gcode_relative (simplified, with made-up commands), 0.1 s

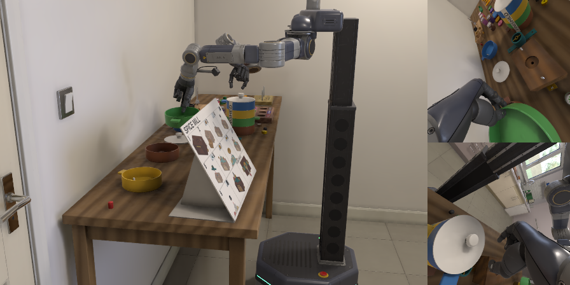R 360 43 233, 16 42 -89, -93 36 0, 27, tips 15 17 124, 15 76 126, 6 43 74, -10 40 66, -21 39 59. L 530 397 193, 20 28 -94, -23 95 23, 0, tips 16 -36 125, 25 -50 126, 7 -50 125, -10 -43 56, -22 -42 51. Base. Camera 87 2171 596, 17 -94 -28, -98 -18 0

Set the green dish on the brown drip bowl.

T1 G91 G1 X0.0 Y0.0 Z0.0 A0.0 B0.0 C0.0 S27.6
T2 G91 G1 X18.8 Y9.1 Z-7.4 A-0.1 B0.0 C0.9 S0.0
